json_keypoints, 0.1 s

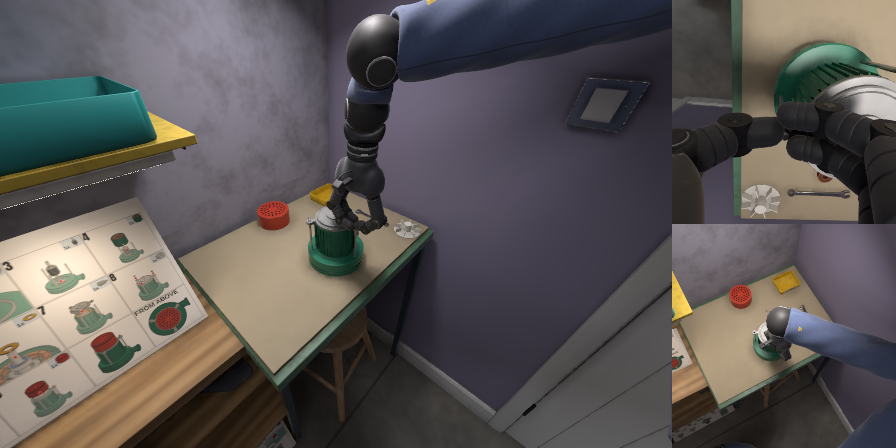R 623 -133 162, 4 3 -100, 75 65 5, 0, tips 0 -11 159, 15 4 157, -15 13 162. Base. Head -8 36. Camera 141 -17 535, 80 -12 -59, -15 -99 0
{"arm": {"points": [618.6, -136.2, 282.1, 615.8, -139.1, 161.7, 630.9, -126.0, 162.7], "thumb": [0.0, -11.5, 158.5], "index": [15.2, 4.1, 157.4], "middle": [-15.2, 13.2, 161.8]}, "base": [0.0, 0.0, 0.000], "head": [-0.147, 0.632]}

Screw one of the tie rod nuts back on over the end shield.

{"arm": {"points": [619.0, -137.3, 281.8, 616.2, -140.1, 161.4, 630.8, -126.5, 162.4], "thumb": [0.0, -10.5, 157.5], "index": [15.2, 4.5, 157.4], "middle": [-15.2, 10.2, 160.8]}, "base": [0.0, -0.1, 0.000], "head": [-0.145, 0.632]}
